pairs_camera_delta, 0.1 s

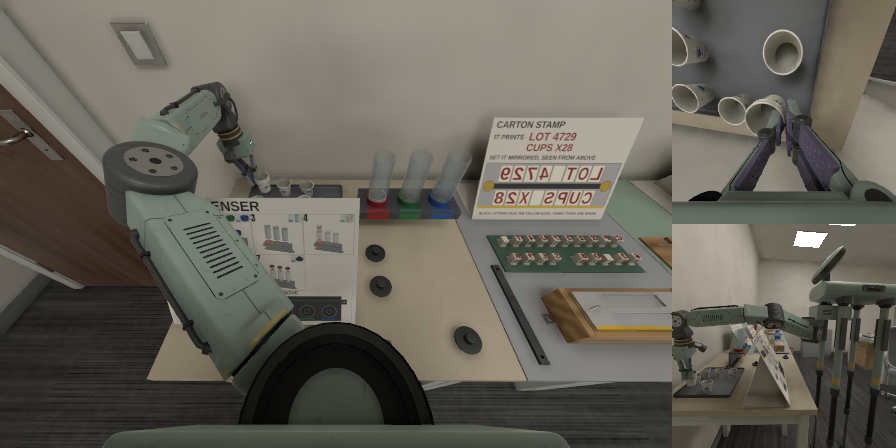R -269 -153 741, 15 63 76, -99 15 7, 3. Base. Head 0 50. Camera 555, 0 -64 -77

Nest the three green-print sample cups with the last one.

position x=+33 y=-27 z=-21 grip=-3 | base forward=+0 left=+0 turn_left=+0.0
